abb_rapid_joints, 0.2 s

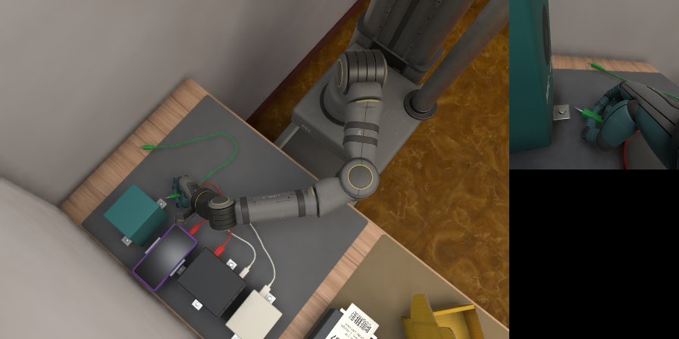R joints -42 96 -89 85 56 60 107, 552 -185 -3, 43 -31 -85, -60 -80 0, 0, tips 15 30 89, 16 47 91, 5 37 59. Torso joints 520. Base. Camera 649 143 1158, -24 -18 -96, -64 77 1
MoveAbsJ [-42.3,95.8,-88.8,84.7,55.9,59.8,106.6], vmax, fine, tool0;
g_MoveTo 0.0;
Set_thumb [15.3,29.6,89.4];
Set_index [15.7,46.9,90.6];
Set_middle [5.3,36.7,58.9];
Set_torso [519.5];
Set_base [0.0,0.0,0.0];

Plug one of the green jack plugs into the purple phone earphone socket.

MoveAbsJ [-43.3,94.1,-89.5,86.5,55.8,59.3,104.6], vmax, fine, tool0;
Set_thumb [16.5,42.6,82.0];
Set_index [18.6,34.5,83.1];
Set_middle [5.3,36.7,55.9];
